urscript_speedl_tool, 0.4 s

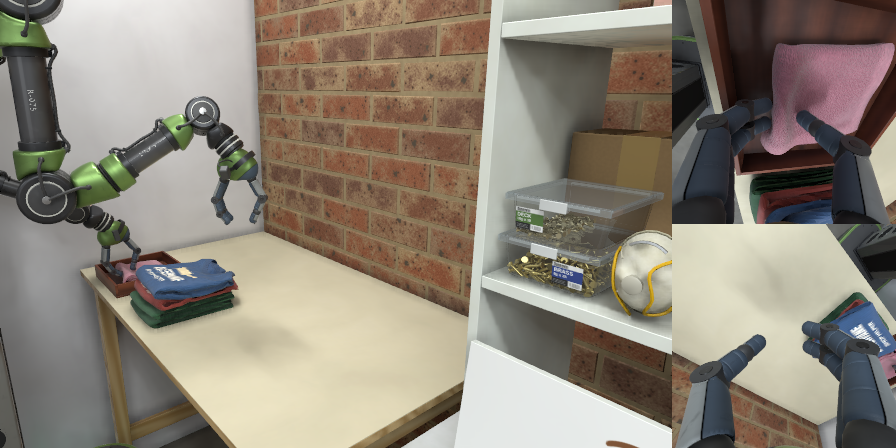R -219 290 1101, 0 100 0, -100 0 8, 40, tips 0 -29 145, 12 28 147, -12 28 146. L -648 541 1435, 16 98 7, 76 -17 62, 27, tips 0 23 145, 12 -21 147, -12 -21 146. Base. Camera 587, 0 27 96, 100 0 0

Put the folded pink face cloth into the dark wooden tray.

speedl(in_tool([0.000, 0.000, 0.000, 0.00, 0.00, 0.00]), a=5) # right
rq_move(174) # right
set_thumb([0.000, 0.000, 0.000]) # right
set_index([0.000, 0.000, 0.000]) # right
set_middle([0.000, 0.000, 0.000]) # right
speedl(in_tool([-0.007, 0.016, -0.090, 0.14, 0.03, -0.08]), a=5) # left
rq_move(201) # left
set_thumb([0.000, 0.000, 0.000]) # left
set_index([0.000, 0.000, 0.000]) # left
set_middle([0.000, 0.000, 0.000]) # left
set_base([0.000, 0.000, 0.000])
